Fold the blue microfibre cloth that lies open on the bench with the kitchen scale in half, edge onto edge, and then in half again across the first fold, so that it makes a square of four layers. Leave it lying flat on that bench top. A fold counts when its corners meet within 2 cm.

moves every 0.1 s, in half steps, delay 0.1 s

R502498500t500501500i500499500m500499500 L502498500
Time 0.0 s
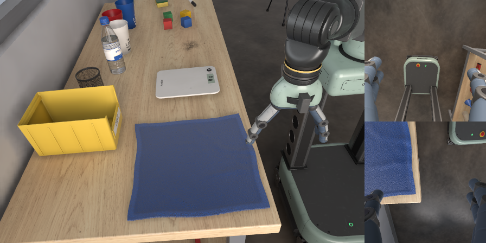C542 R545606351500600500600500503126t500425646i512574647m488574647e562551369 L667593303500600500400500497126t500575645i512426647m488426647e675539326

R492498505500510500500t500512500i500488500m500488500
R479498512500528500500
R460498524498552502500t500511499i500489499m500489499
R445500533498574502500t500507499i500490499m500490499
R436502540496586502500t500506500i500489500m500489500
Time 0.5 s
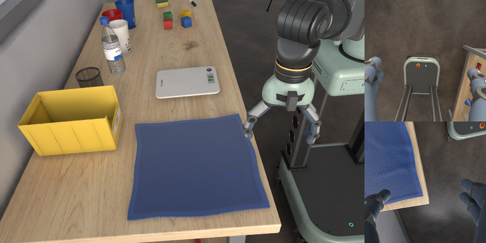C542 R540606354500600500599500484106t500438646i512561647m488561647e559551370 L667593303500600500400500497126t500575645i512426647m488426647e675539326

R430502543496592502500t500506500i500488500m500488500
R428504543496594502500t500506500i500488500m500488500
R428504543496596500500t500507500i500488500m500488500
R428506543496596500500t500508500i500488500m500488500
R428506543494594501500t500509500i500488500m500488500
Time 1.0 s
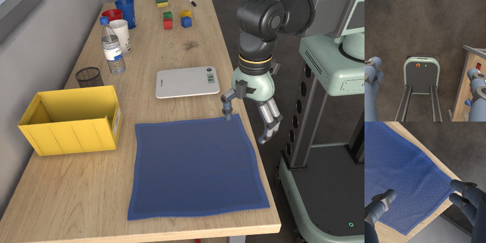C542 R525607363498600497565499424079t500447646i512544647m488544647e547552378 L667593303500600500400500497126t500575645i512426647m488426647e675539326

R430508543494594501500t500509500i500488500m500488500
R430508543494594501500t500509500i500488500m500488500
R430508543494596501500t500509500i500495500m500495500
R428508543494596501500t500511500i500495500m500495500
R428508543494594499500t500512500
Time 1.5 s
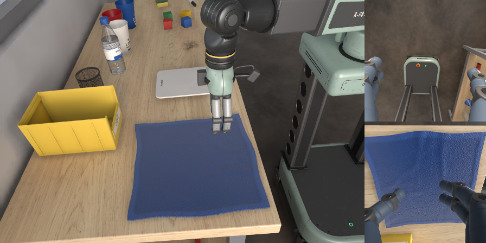C542 R509609372496600495500495400052t500460646i512529647m488529647e535553385 L667593303500600500400500497126t500575645i512426647m488426647e675539326

R428510543494594499500t500501500i500499500m500499500
R430510543494594499500t500508498i500492498m500492498
R430512543492596499500t500505500i500499500m500499500
R430512543492596497500t500510498i500494499m500494499
R430514543490594497500t500502501i500503501m500503501
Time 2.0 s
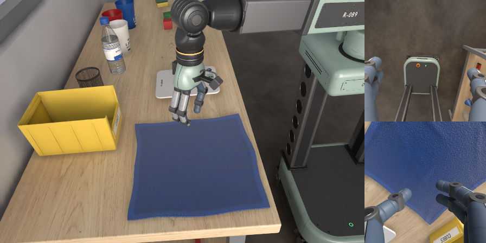C542 R495611380494600494441492420037t500470645i512524646m488524646e522555393 L667593303500600500400500497126t500575645i512426647m488426647e675539326

R428514543490594497500
R428514543492594497500t500498501
R428514543492594497500
R430516543490594497500
R430520543489594495500
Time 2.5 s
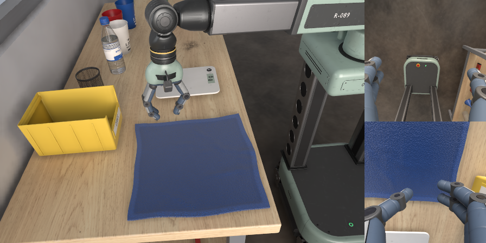C542 R477615390492599492402491485037t500472646i512527647m488527647e508558401 L667593303500600500400500497126t500575645i512426647m488426647e675539326

R430520543487594495500
R428522543487594495500
R430524543487594495500
R435526538489586495500
R447524533491572495500
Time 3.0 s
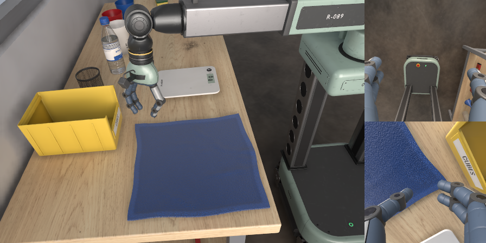C542 R463620398490599490412496547037t500472646i512527647m488527647e494562410 L667593303500600500400500497126t500575645i512426647m488426647e675539326

R466516521494550497500
R483508512
hold
hold
hold
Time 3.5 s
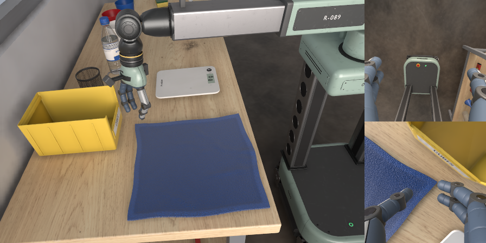C542 R455624403489599489434501575037t500472646i512527647m488527647e487565414 L667593303500600500400500497126t500575645i512426647m488426647e675539326

hold
hold
R504494498
hold
R504494498
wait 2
R502518500
R502540500
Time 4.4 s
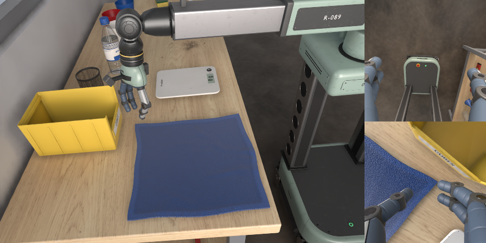C542 R455624403489599489433501575037t500472646i512527647m488527647e487565413 L667593303500600500400500497126t500575645i512426647m488426647e675539326

R502556502
R500554502
R502546500
R502534500500502502500
R502524500
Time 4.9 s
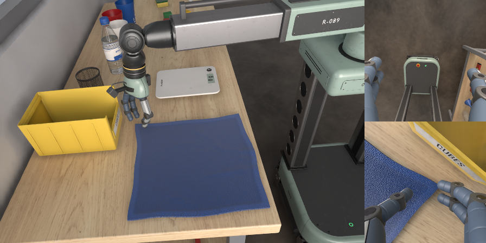C542 R455634403489599489433501574037t500472646i512527647m488527647e487574414 L667593303500600500400500497126t500575645i512426647m488426647e675539326

R502514500
hold
hold
hold
hold
R502500500
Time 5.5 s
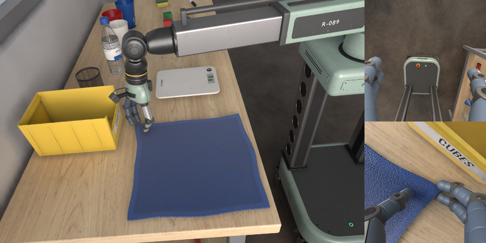C542 R455638403488599489434500575037t500472646i512527647m488527647e487577414 L667593303500600500400500497126t500575645i512426647m488426647e675539326

hold
R502504498
R500504498
R500504498
R500504498
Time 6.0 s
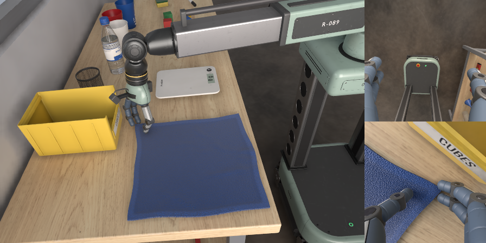C542 R455638403488599489434500575037t500472646i512527647m488527647e487578413 L667593303500600500400500497126t500575645i512426647m488426647e675539326

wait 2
R502504498t500505500i500495500m500496500
R504502496
R505502493t500505500i500495500
R507502493t500505500i500495500m500496500
R507502493t500505500i500495500m500496500
R507502491t500505500i500495500m500496500
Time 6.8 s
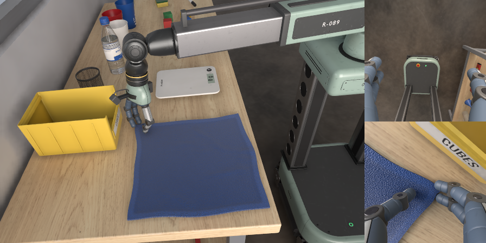C542 R456638402488599490434500575028t500477645i512521647m488524646e488578413 L667593303500600500400500497126t500575645i512426647m488426647e675539326

R507502491t500505500i500495500m500496500
R509502491t500505500i500495500m500496500
R509504491t500505500i500495500m500496500
R509504491t500505500i500495500m500501500
R509502491t500504501i500495500
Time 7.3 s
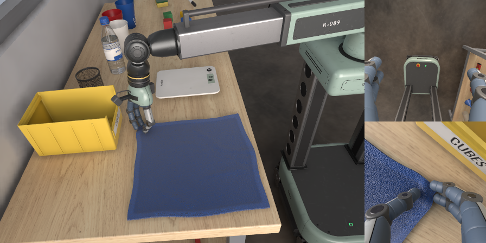C542 R457638401488599489434500575015t500485645i512514647m488520646e489578412 L667593303500600500400500497126t500575645i512426647m488426647e675539326

R509502491t500504501i500494500
R507502491t500504500i500494499
R507504491t500505500i500494499m500501500
Rt500505500i500494499
R506502495i500495500
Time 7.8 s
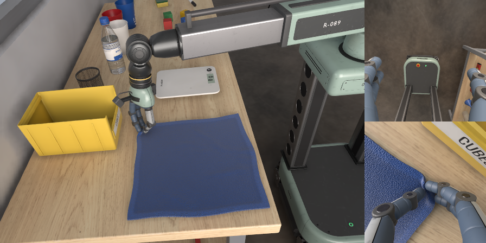C542 R458638399488599489434500575006t500492645i512508647m488522646e490578410 L667593303500600500400500497126t500575645i512426647m488426647e675539326

Rt500505500i500494500m500501501
Rt500505500i500493499
Rt500506497i500493497m500495499
Rt500517490i500484492m500485496
R500504500t500527482i500476486m500476491
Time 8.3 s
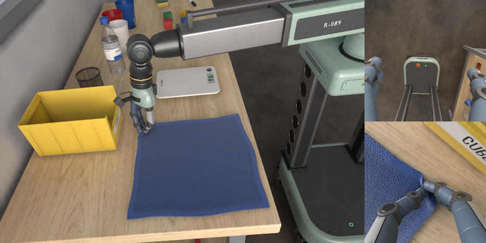C542 R459638399488599489434500575001t500496646i512505648m488524647e491578410 L668593303500600500400500497126t500575645i512426647m488426647e675539326

Rt500526482i500477486m500478491
Rt500522484m500481492
R502498500t500521485
R506492499500496500500i500480488
R514486501502490500500
R524474502502482500500
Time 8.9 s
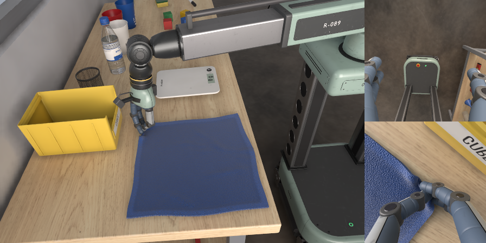C542 R459638399488599489434500575000t500503642i512500645m488517645e491578410 L667593303500600500400500497126t500575645i512426647m488426647e675539326

R534464503502474500500
R540454502502466500500
R544450502504462500500
R547450504504462500500
R549450503504460500500
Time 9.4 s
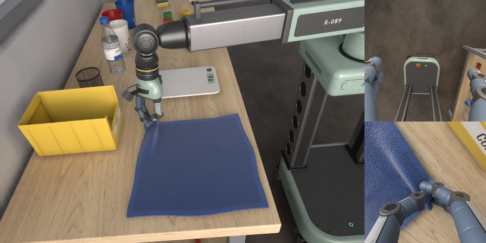C542 R465631399490599489420499560000t500503642i512500645m488516645e496572411 L667593303500600500400500497126t500575645i512426647m488426647e675539326

R549452503502460500500
R551454503502460500500
R551458503502460500500
R551462503502460500500
R549468503502460500500
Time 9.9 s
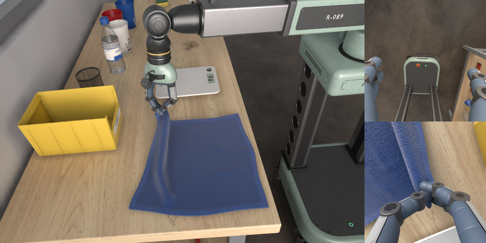C542 R476622400493599489406498534000t500503642i512500645m488516645e505564412 L667593303500600500400500497126t500575645i512426647m488426647e675539326

R549472503500460502500
R545478504500464502500
R538484502500470500500
R524490502502480500500
hold
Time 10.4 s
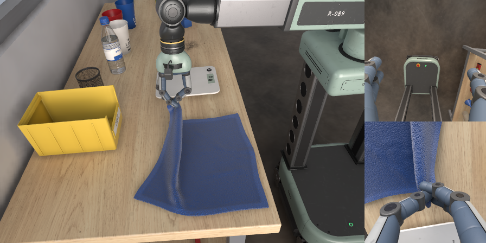C542 R485616401496599488400496507000t500503642i512500645m488516645e513559413 L667593303500600500400500497126t500575645i512426647m488426647e675539326

hold
hold
R502498500
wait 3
R502498500
hold
hold
R512496501500492500500
R522494502500484500500
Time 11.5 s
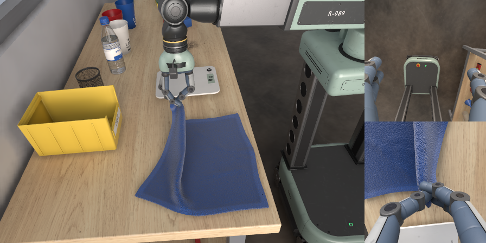C542 R487616401496599488400497502000t500503642i512500645m488516645e514559413 L667593303500600500400500497126t500575645i512426647m488426647e675539326

R534494503500472502500
R543496504498464502500
R549502503498460502500
R551506503500458500500
R553512503500458500500
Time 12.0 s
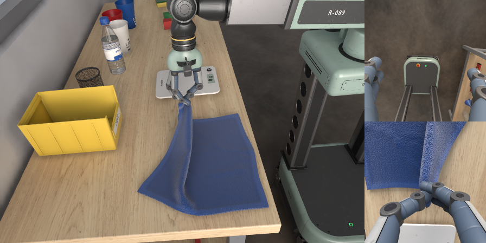C542 R493616402497599487401496486000t500503642i512500645m488516645e520559415 L667593303500600500400500497126t500575645i512426647m488426647e675539326

R553516503500458502500
R553522503498458502500m500483493
R551528503498458502500
R551532503498458500500
R551534503498458502500
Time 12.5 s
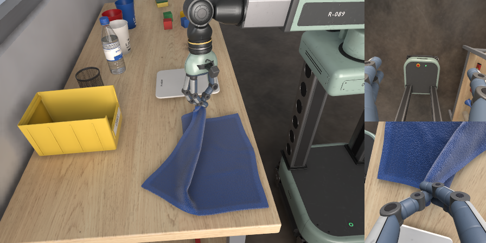C542 R505620403501599487412494453000t500503642i512500645m488515645e529563416 L667593303500600500400500497126t500575645i512426647m488426647e675539326

R551538503498458502500
R551542503498458502500
R551544503498460502500
R549544503498462502500
R543536504498468502500
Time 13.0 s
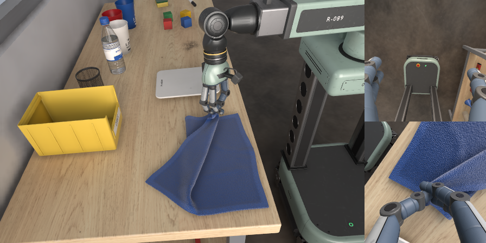C542 R515629404503599486431492428000t500503642i512500645m488515645e538570417 L667593303500600500400500497126t500575645i512426647m488426647e675539326

R532528503498474500500
R520514500500484500500
hold
hold
hold
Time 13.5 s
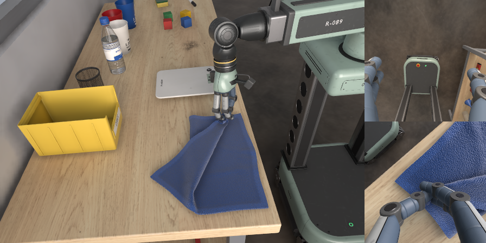C542 R522635404505599486444491417000t500503642i512500645m488515645e543575418 L667593303500600500400500497126t500575645i512426647m488426647e675539326

R512498501
R522498502
R522498502t500511492i500490493m500488496
Rt500491501i500507500m500498500
Rt500480503i500516501m500505502
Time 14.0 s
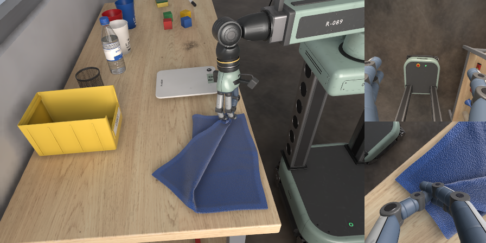C542 R524635404505599486444491417000t500503642i512500645m488515645e546575418 L667593303500600500400500497126t500575645i512426647m488426647e675539326

Rt500477503i500518501m500507502
Rt500476504i500518502m500510502
Rt500488502m500508502
Rt500496501
R502498500m500504501
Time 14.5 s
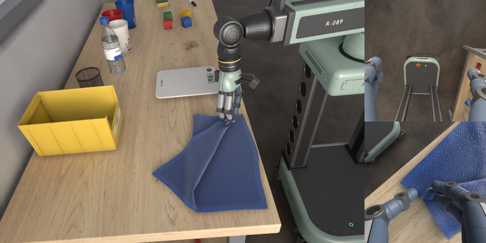C542 R524635404505599486444491417025t500478645i512519646m488521646e546575418 L667593303500600500400500497126t500575645i512426647m488426647e675539326

R504498502
R506498503m500501500
R511498509
R517498512500500498500m500499500
R522498518501500492500
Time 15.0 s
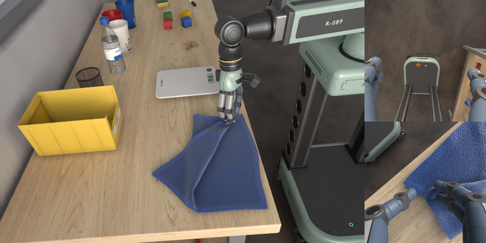C542 R526635405505599486444491417028t500478646i512521646m488524647e547575419 L667593303500600500400500497126t500575645i512426647m488426647e675539326

R526498522503500488500m500498500
R524492522503498488500
R522484518503498490500m500497499
R515466511
R509452505
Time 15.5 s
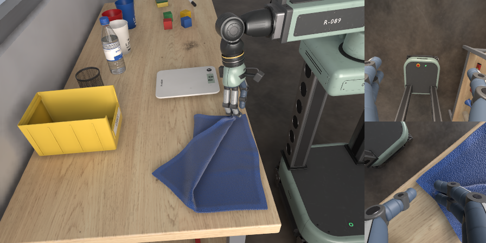C542 R530634410513598487445496417027t500478646i512521646m488522647e548575422 L667593303500600500400500497126t500575645i512426647m488426647e675539326

R500438498498500502500
R489436489499498506500t500498500i500502500m500502500
R460452464497480510500
R432474438495458511500t500498500
R410490420495440511500
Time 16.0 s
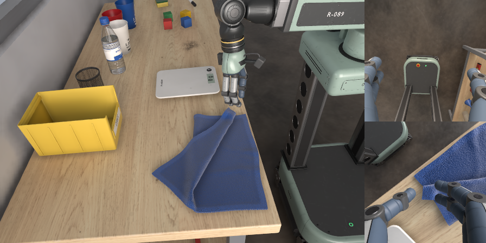C542 R527622407510599487450494414029t500476646i512523646m488523646e547566421 L668593303500600500400500497126t500575645i512426647m488426647e675539326

R401494415495434511500
R399496415495434511500
R399496415495434511500
R401498415495434511500
R401498415495434511500
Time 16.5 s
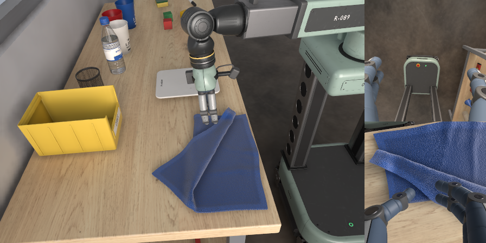C542 R506622389509599488497489401030t500476646i512523646m488523646e526564405 L667593303500600500400500497126t500575645i512426647m488426647e675539326

R401498415495434511500
R399500415495434511500
R401504415495434511500
R404508417495436511500
R417512428495444509500
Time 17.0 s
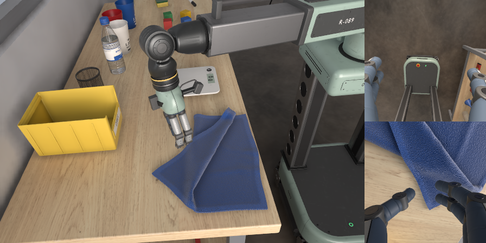C542 R484622370508599489545487412030t500476646i512523646m488523646e505564388 L667593303500600500400500497126t500575645i512426647m488426647e675539326

R434514444497456508500
R463510467496474504500
hold
R498498496
R502496500500500502500
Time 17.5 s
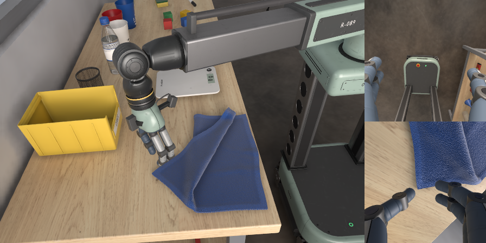C542 R473625361507599489566487426030t500476646i512523646m488523646e492566378 L667593303500600500400500497126t500575645i512426647m488426647e675539326

hold
hold
hold
hold
R505518506
R507540511
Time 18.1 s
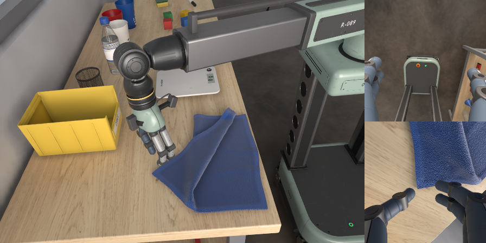C542 R473625361507599489566487426030t500476646i512523646m488523646e492566378 L667593303500600500400500497126t500575645i512426647m488426647e675539326

R509556513500502500500
R509556511
R507544507
R504534504
R502522502
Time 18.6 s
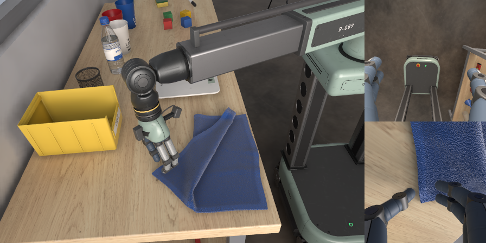C542 R474636363507599489565487425030t500476646i512523646m488523646e494575380 L667593303500600500400500497126t500575645i512426647m488426647e675539326

R502514500
hold
R502504500
Rt500499500
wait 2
R504502498t500504500i500495500m500495500
R506502497
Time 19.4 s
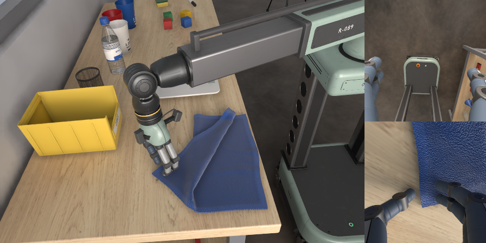C542 R474638363506599489565488425029t500476645i512523646m488523646e494577380 L667593303500600500400500497126t500575645i512426647m488426647e675539326

R508502495
R507502493t500504500i500495500m500495500
R507500491i500495500m500495500
R507500491t500504501
R509502491i500495500m500495500
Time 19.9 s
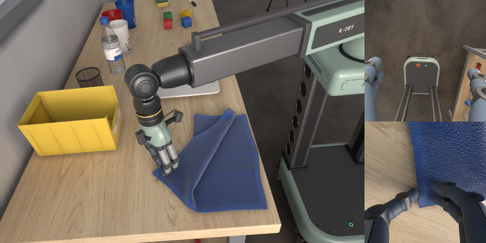C542 R475638363506599489565488425017t500482645i512516646m488516647e494577379 L667593303500600500400500497126t500575645i512426647m488426647e675539326

R509502491t500504500i500495500m500495500
R509502491t500505500i500495500m500495500
R507500491t500505500i500495500m500495500
R507500493t500504500i500495500m500495500
R507500493t500505500i500496500m500495500
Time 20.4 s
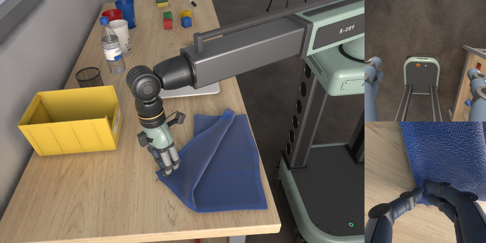C542 R476638361506599489565488425004t500488645i512509646m488509646e495577378 L667593303500600500400500497126t500575645i512426647m488426647e675539326

R507502493t500505500i500496500m500495500
R507502493t500505500i500496500m500495500
Rt500506500i500496500m500495500
R506502495t500501499i500495500m500495500
R504502498t500507497i500496498m500495498
